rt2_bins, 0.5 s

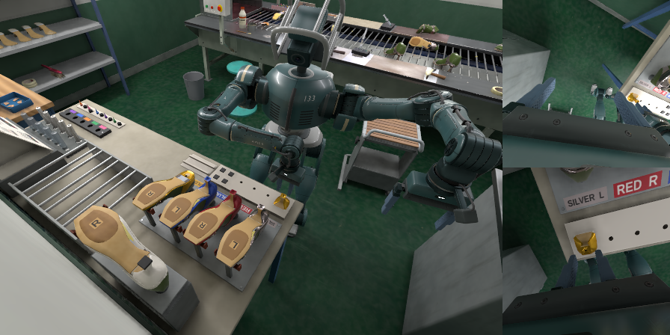R 387 64 906, 1 0 -100, -20 -98 0, 34. L 535 393 1127, 0 0 -100, 0 -100 0, 110. Base. Camera 970 127 1620, -65 -22 -72, -35 94 3

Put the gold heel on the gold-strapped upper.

0 129 129 99 128 128 128 176 128 128 128 128 128 128 0 128 128 128
